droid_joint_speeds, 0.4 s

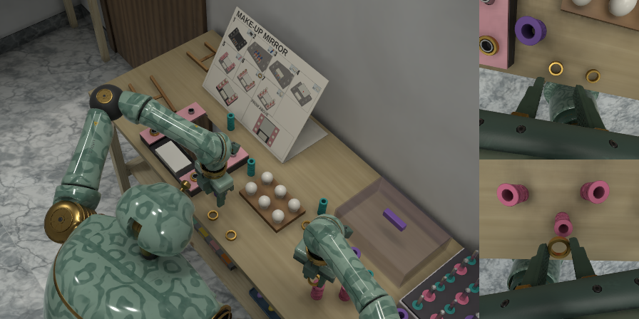R joints 146 62 -117 130 139 -103 95, 433 -262 107, 0 -1 -100, 1 -100 1, 30. L joints 133 28 -105 113 139 -96 95, 472 87 106, -1 1 -100, -25 -97 0, 43. Torso joints 148. Base. Camera -202 -512 1438, 48 37 -79, 61 -79 0

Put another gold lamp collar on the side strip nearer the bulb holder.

[0.00, -0.01, 0.00, 0.00, 0.00, 0.00, 0.01, 0.80, 0.03, -0.49, 0.05, -0.14, 0.02, 0.14, 0.26, 0.61, 0.000, 0.000, 0.000, 0.000]
